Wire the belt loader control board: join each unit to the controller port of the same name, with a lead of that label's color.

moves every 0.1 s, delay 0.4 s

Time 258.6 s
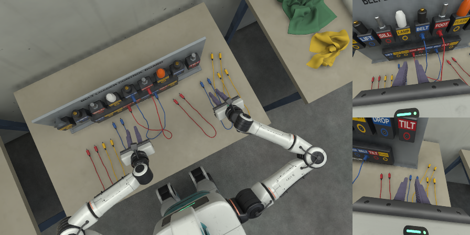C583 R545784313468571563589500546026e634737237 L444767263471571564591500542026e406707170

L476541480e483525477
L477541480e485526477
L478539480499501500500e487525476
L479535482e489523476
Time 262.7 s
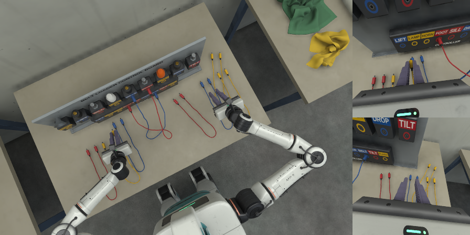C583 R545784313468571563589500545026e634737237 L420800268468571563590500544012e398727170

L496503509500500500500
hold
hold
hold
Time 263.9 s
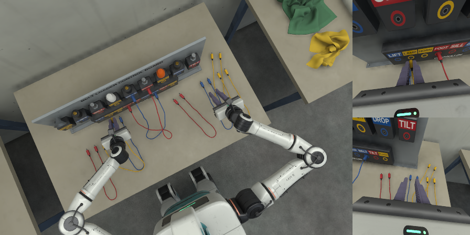C583 R545784313468571563589500546026e634737237 L417800281468571563589500545012e402728177

L494500510
hold
hold
L497499503
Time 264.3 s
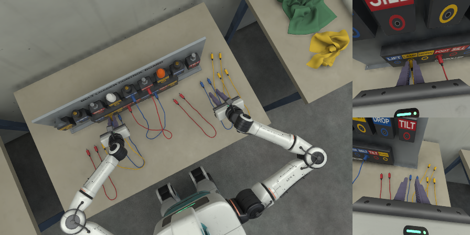C583 R545784313468571563589500546026e634737237 L416800284469572562589500545012e403729179

L499499499
L499499498
hold
hold
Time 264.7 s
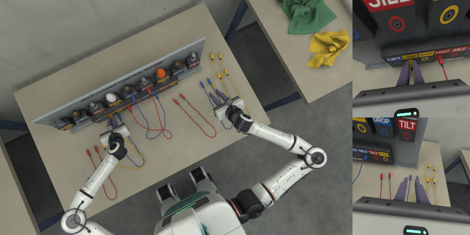C583 R545784313468571563589500546026e634737237 L416800284468572562589500545012e403729179

L500499500500500500500
hold
hold
hold
L500500500
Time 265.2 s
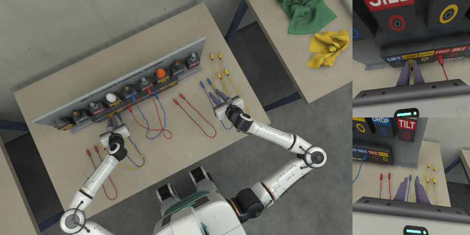C583 R545784314468571563589500546026e634737237 L416800284468571563589500545012e403729178

hold
hold
hold
L500500500500500500514
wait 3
L501498497
L505490488500499500500
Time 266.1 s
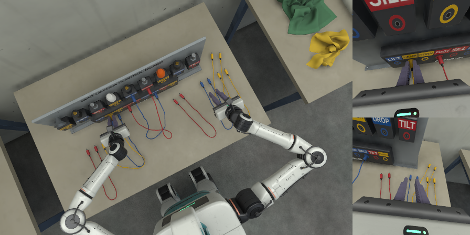C583 R545784313468571563589500546026e634737237 L416800284468571563589500545025e403729179

L506483478
L500484468
L491490460
L486496454500501500500e481496458
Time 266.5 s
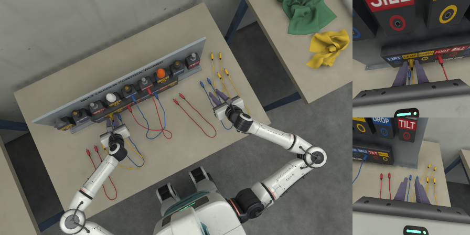C583 R545784314468571563589500546026e634737237 L417797280468571563589500545026e402728177

L486501450e481499452
L490506449
L492511450
L489519456499501500500
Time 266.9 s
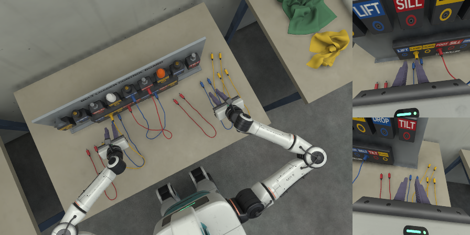C583 R545784313468571563589500546026e634737237 L414793262468570564590500545026e395725163

L487526464
L489524475
L493517484
L496509493
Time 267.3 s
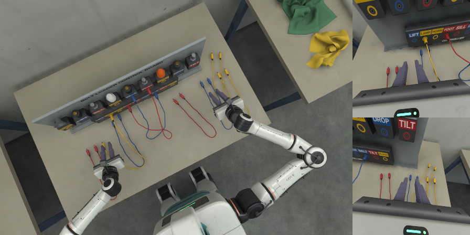C583 R545784313468571563589500546026e634737237 L410799242469570564590500544026e389730142

hold
hold
hold
L496505507500501500500e500496505
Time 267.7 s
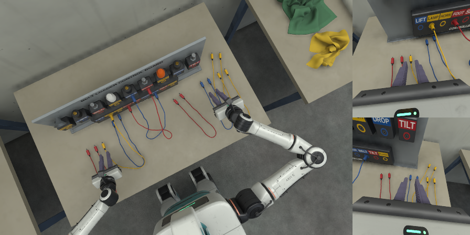C583 R545784313468571563589500546026e634737237 L407805236469570564590500543026e388735133

L492510515
L490514520500502500500
L490516521e500510515
L492516517e499512511
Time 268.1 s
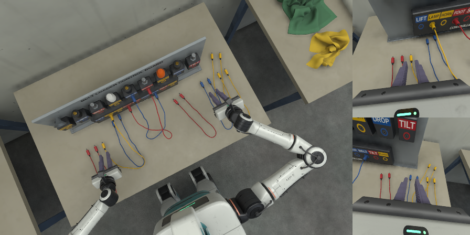C583 R545784313468571563589500546026e634737237 L406806237470571564590500543026e388735134

L495515511500501500500
L497514506
L498512504
L499507502
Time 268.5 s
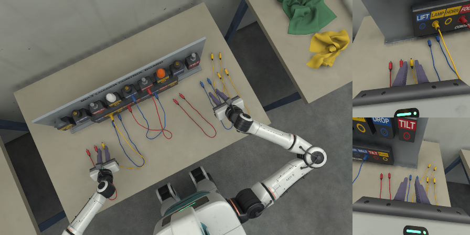C583 R545784313468571563589500546026e634736237 L402813245471571564591500541026e388738141

hold
hold
L500500500500500500474
hold
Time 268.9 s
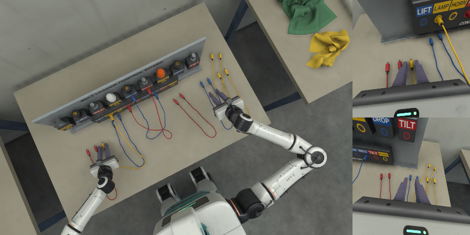C583 R545784313468571563589500546026e634736237 L401818247471571564591500541026e388740143

hold
hold
hold
hold
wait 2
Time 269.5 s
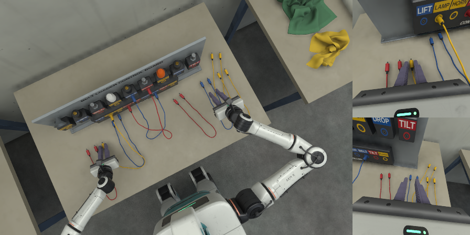C583 R545784313468571563589500546026e634736237 L401818247471571564591500541013e388740143

L503488495
L505476489
L508466488
L511462493e501483491
L514458501500499500500
L516455508
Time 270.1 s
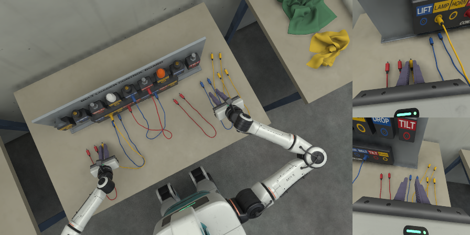C583 R545784314468571563589500546026e634736237 L402815246471571565591500541012e388739140

L518454512
L518455513500499500500e507475518
L518455514e509473519
L519456514500499500500e510474519
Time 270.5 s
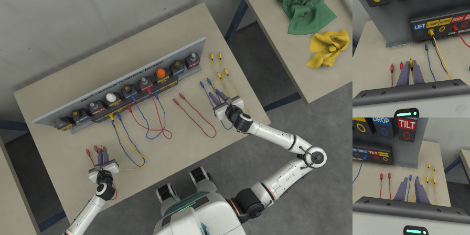C583 R545784313468571563589500546026e634737237 L407797244471571565591500541012e389731139

L525461516
L532468519500499500500
L538479521
L541489523e524482540
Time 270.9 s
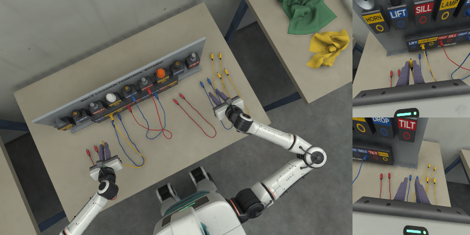C583 R545784313468571563589500546026e634737237 L416775251470571564590500543012e392720147

L540496527501499500500e527485542
L534497531
L517497538
L499497541500500500500
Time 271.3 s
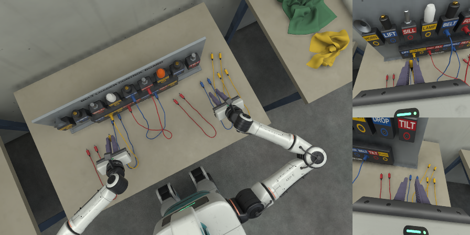C583 R545784313468571563589500545026e634737238 L429766259469571563590500544012e401711163

L490499537
L489501529501500500500
L489503522
L491504516501500500500
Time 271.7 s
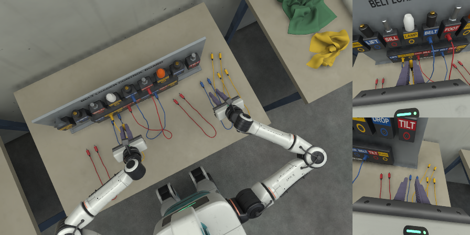C583 R545784313468571563589500545026e634736237 L440764274468571563589501545012e410710178

L494503509
hold
hold
L500500500
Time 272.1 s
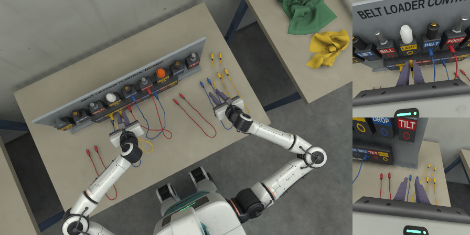C583 R545784313468571563589500546026e634737237 L436765285468571563589500545012e413713183

hold
hold
L498500504
L496500508e504498503
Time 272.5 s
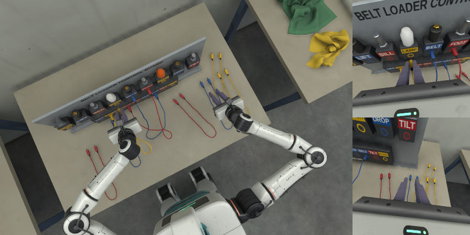C583 R545784313468571563589500546026e634737237 L435765287468571563589500545012e412713183

L496500509
L496499509
L495499509
L494499509
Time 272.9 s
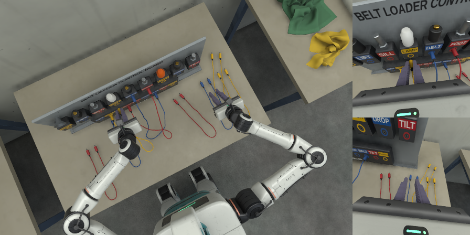C583 R545784313468571563589500546026e634737237 L434766288468571563589500545012e413713184

L494499510
L493499511
hold
L495499507
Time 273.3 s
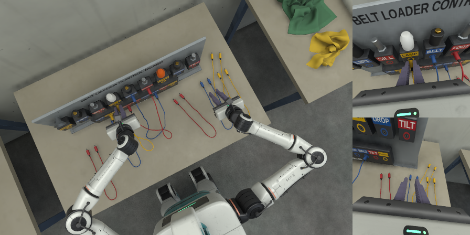C583 R545784313468570563589500546026e634737237 L433766291469572562589500545012e414714186

L497499503
L499499499
L500499498
L500499498
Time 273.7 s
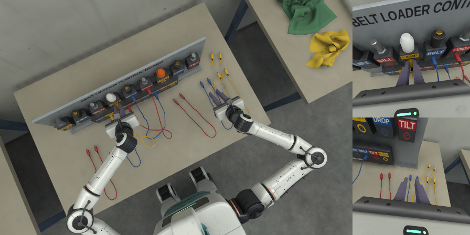C583 R545783313468570563589500546026e634737237 L432766292469572562589500545012e415714186

hold
hold
hold
hold
